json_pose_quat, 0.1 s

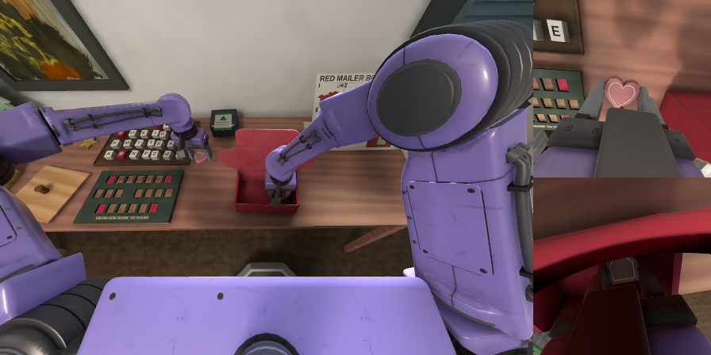R 419 -45 774, 7 -1 -100, -3 -100 1, 49. L 534 241 851, 8 -1 -100, -10 -100 0, 56. Base. Head 0 58. Camera 120 0 1363, 53 0 -85, 0 -100 0
{"right": {"position": [0.419, -0.045, 0.774], "rotation": [0.004, 0.999, -0.016, 0.035], "gripper": 0.049}, "left": {"position": [0.534, 0.241, 0.851], "rotation": [0.002, 0.998, -0.050, 0.038], "gripper": 0.056}, "base": [0.000, 0.000, 0.000], "head": [-0.001, 1.014]}

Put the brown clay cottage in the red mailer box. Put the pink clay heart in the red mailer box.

{"right": {"position": [0.419, -0.045, 0.759], "rotation": [0.002, 0.999, -0.016, 0.037], "gripper": 0.044}, "left": {"position": [0.496, 0.242, 0.850], "rotation": [0.002, 0.998, -0.050, 0.036], "gripper": 0.051}, "head": [-0.003, 1.013]}
